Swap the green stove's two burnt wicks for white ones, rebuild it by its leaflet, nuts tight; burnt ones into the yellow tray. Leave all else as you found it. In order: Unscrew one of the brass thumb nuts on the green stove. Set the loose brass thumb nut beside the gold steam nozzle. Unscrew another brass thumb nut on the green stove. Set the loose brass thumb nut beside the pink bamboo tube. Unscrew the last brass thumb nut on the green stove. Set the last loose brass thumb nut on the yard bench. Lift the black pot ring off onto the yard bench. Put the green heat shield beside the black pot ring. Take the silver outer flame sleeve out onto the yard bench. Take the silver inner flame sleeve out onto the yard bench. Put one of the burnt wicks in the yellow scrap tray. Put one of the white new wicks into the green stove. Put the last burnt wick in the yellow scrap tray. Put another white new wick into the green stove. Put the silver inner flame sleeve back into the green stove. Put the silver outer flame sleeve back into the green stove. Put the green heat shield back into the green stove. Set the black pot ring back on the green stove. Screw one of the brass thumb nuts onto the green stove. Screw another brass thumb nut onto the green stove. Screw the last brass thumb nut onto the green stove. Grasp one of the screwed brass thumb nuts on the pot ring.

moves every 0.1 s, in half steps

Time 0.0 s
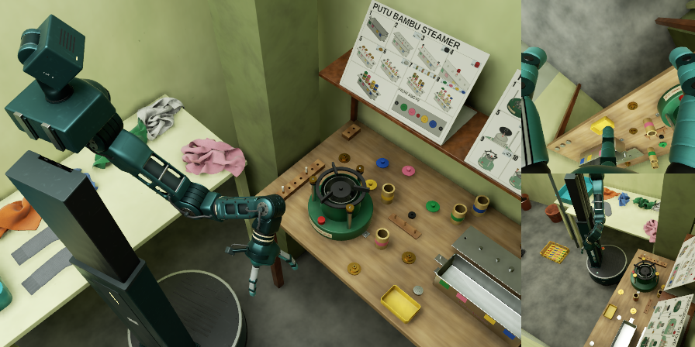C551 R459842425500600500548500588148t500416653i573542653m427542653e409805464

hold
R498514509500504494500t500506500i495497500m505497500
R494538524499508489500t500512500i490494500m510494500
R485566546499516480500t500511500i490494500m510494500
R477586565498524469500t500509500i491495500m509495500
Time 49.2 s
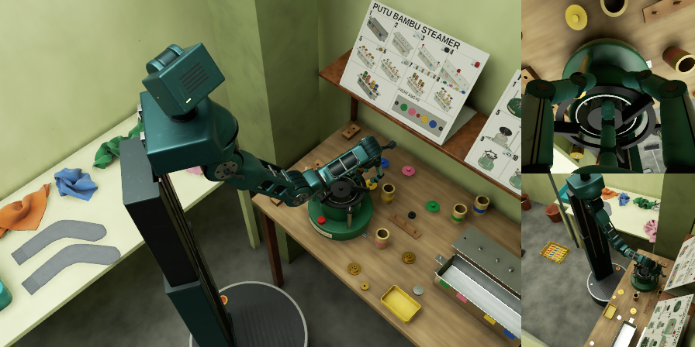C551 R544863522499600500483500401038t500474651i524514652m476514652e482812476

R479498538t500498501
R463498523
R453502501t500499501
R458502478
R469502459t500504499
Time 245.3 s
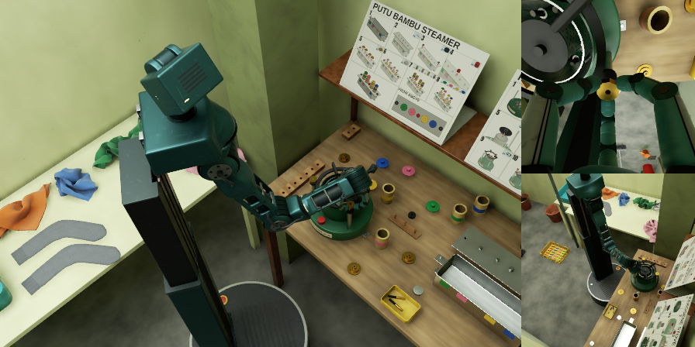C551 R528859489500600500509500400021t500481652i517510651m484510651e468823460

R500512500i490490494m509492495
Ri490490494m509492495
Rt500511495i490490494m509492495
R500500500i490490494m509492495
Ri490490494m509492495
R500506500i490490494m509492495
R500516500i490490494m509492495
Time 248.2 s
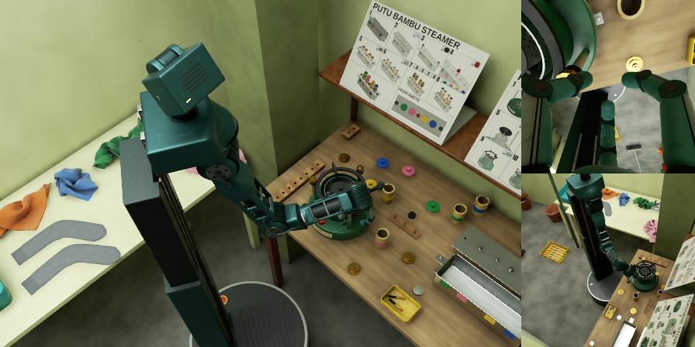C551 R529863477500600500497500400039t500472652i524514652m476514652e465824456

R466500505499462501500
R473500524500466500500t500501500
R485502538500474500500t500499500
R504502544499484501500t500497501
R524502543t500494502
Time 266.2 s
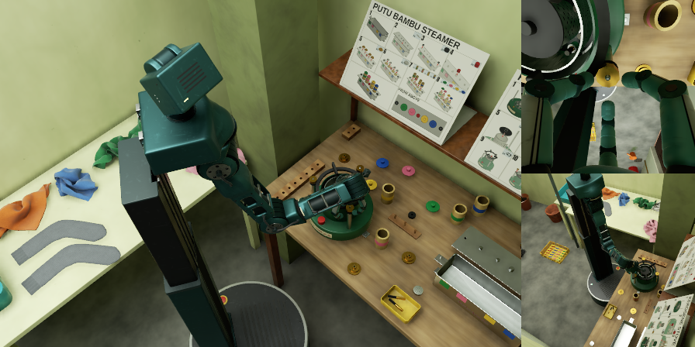C551 R525864488500600500520500402039t500472652i524514652m476514652e465824459

R528504525500488500500
R512500508500480500500
R500498500500484500500
hold
hold
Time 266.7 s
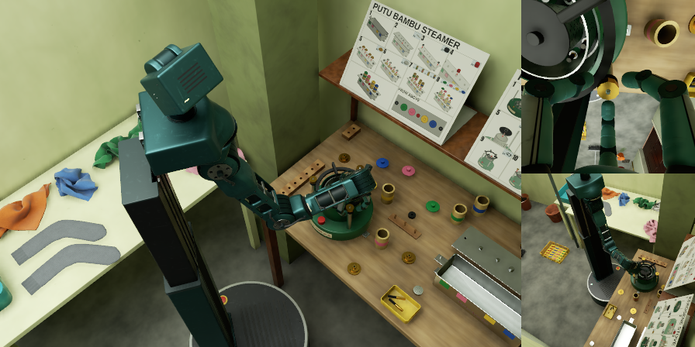C551 R527864490500600500530500404039t500472652i524514652m476514652e470822461

hold
Rt500502500i498499500m502499500
Rt500508500i493496500m507496500
Rt500511500i490494500m509495500
R500500500t500504499i494496498m506496498
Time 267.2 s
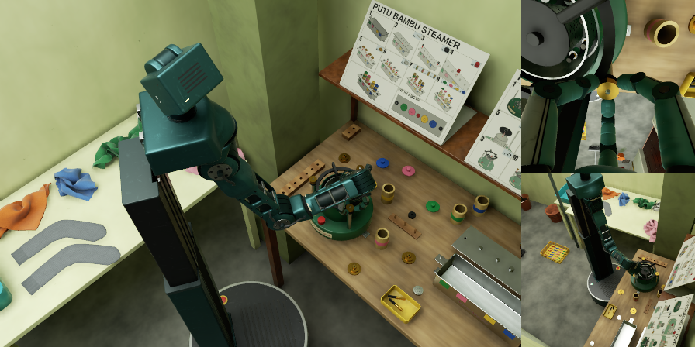C551 R528864490500600500529500404026t500479652i519511653m481511653e470822461

Rt500518491i477486485m524486485
Rt500530480i464479468m538478468
R501500501500504500500t500530480i463479468m538478467
R501498501501524499500m537479468
R501498501501548499500t500532478i460477463m540477462
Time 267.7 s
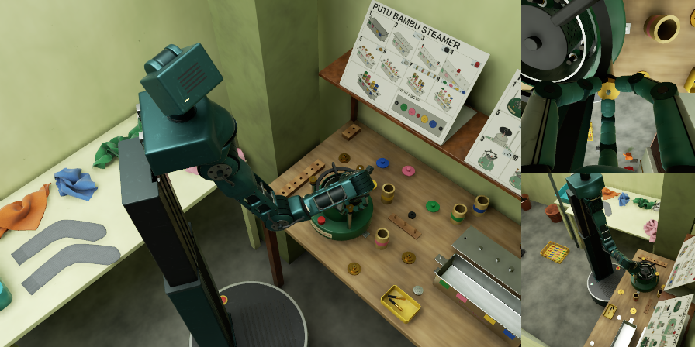C551 R527864489500600500519500402019t500482650i516509651m484509651e469822460

R501498501500566500500t500535474i457475455m543475455
R503496500500576500500
R503496500500580500500t500530479i461477463m539478464
R503496500500580497500t500527483i464479469m536479470
R501496499500574497500m536479469
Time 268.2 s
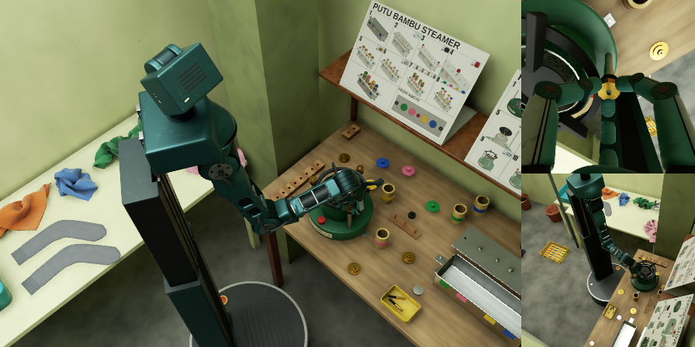C551 R527864490500600500452499412019t500483650i516509651m484509651e459826459

R501496499501562499500t500531479i460477462m540477463
R503496500501536499500m540477462
Rt500527483i463479469m536479469
R501496499500502500500t500531479i460477462m540477463
Rt500534475i457475455m543476456
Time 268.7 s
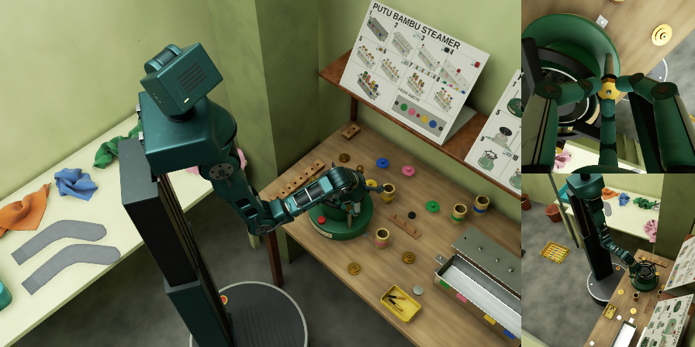C551 R527864490500600500433500425019t500483650i516509651m484509651e455826459

Rt500537470i454474447m545474448
R501496499499504499500m545474449
R501496499499532499500t500537471
R501496499500556500500
R501496499501546499500
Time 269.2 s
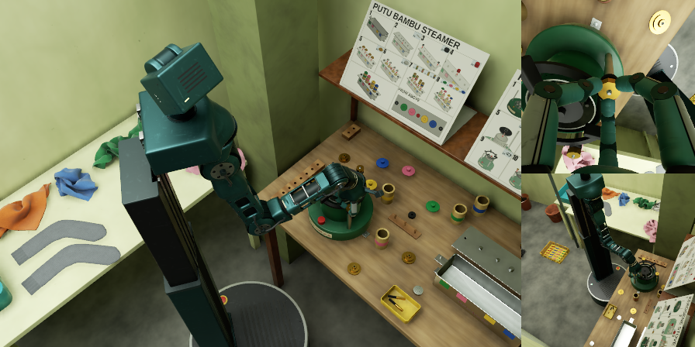C551 R528864490499600500416499445018t500483649i516509650m485509650e454827460

Rt500533476i457475455m542476457
Rt500528481i460477463m538479465
R501496499t500532478i458476458m541477460
Rt500527483i463479469m536480470
Rt500510495i485491492m514492492
R501494499t500499500i500500501m500500501
Rt500499500i501500500m499500500
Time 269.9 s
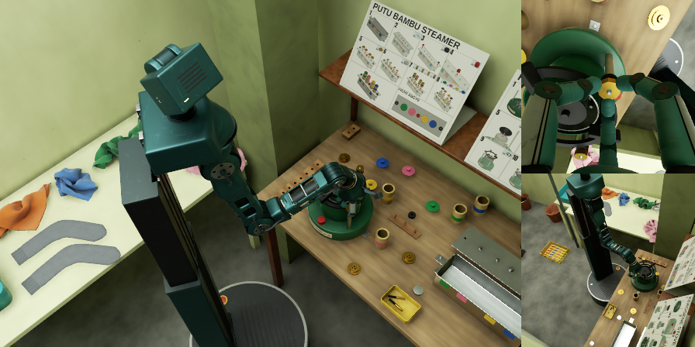C551 R528864490500600500414500448020t500482650i517510651m484509651e453827460

R501498499500496500500t500499499i501500499m500500499
R499502499499472501500t500498500i501500499m500500499
R499502499499442501500t500496500i502501499m499501499
R499502499500420500500t500497500i502501500
R499502499501408501500t500499500m499501499
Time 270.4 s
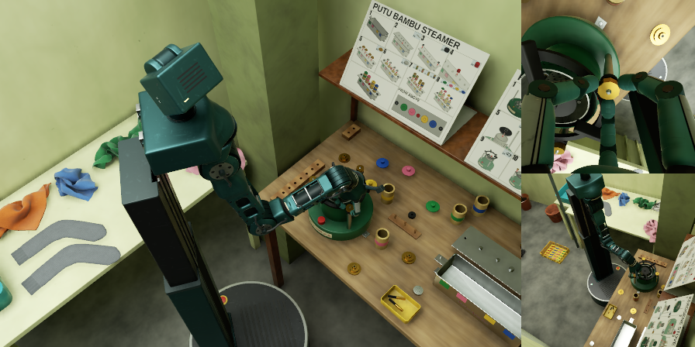C551 R528864490500600499432500427028t500478650i519511651m481511651e456826459

R499500499501404501500i502501501m498501500
R500498500501404501500t500497502i503502501m497502501
R501500501500414500500m497502501
R501500501500428500500t500496502
R500500500501456501500t500497501i502501501m498501501
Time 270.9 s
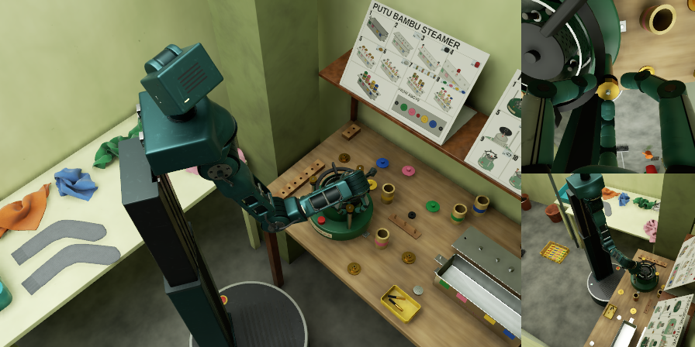C551 R528864490501600500512500401035t500475652i523513652m477513652e467823460

hold
Rt500498500i501501500
hold
Rt500502500i497498500m502499500
Rt500508500i492495500m507496500
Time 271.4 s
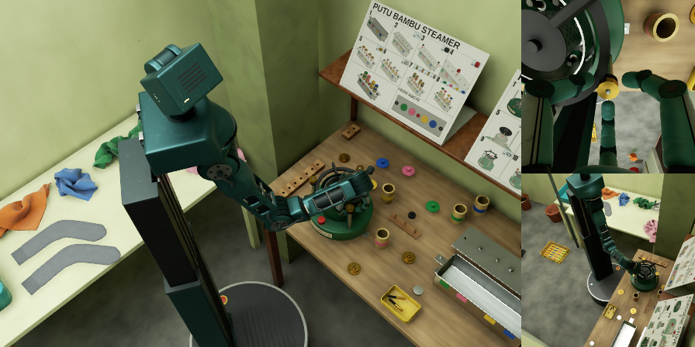C551 R527864489500600501519501402038t500472652i524514652m476514652e468823460

Rt500511500i490495500m509495500
Rt500505498i493496497m508495497
Rt500519490i475486484m525485484
Rt500534477i459476462m541476462
R500498500500504500500t500535476i458476460m542476460
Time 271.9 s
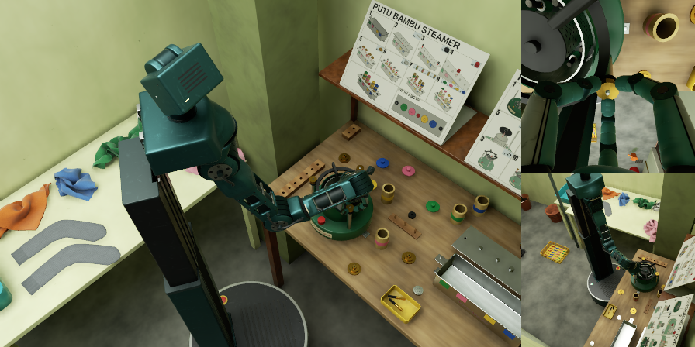C551 R528864489500600501519501402020t500482651i516509651m484509651e468823460

R499498499499522499500t500531478i461478464m540477463
R499498499499542499500t500534475i458476458m544475456
R499496499500560500500t500537471i456475451m546473449
R499496499500570500500t500538469i455474447m547473445
R499496499500574500500
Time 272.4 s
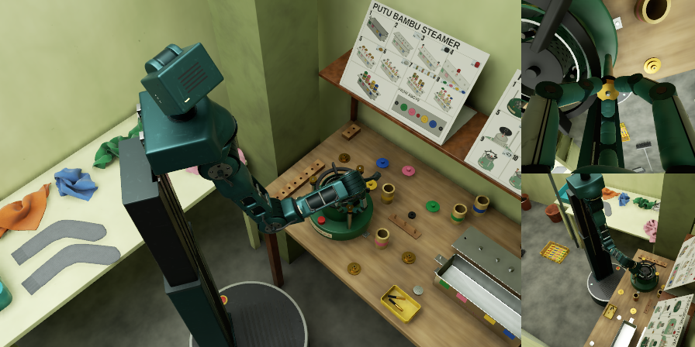C551 R528864490500600500487500401018t500483650i515509651m483510651e462825459

R497496500500574500500i455474448
R497496500501566499500
R497496500501556499500
R497496500501536499500
hold
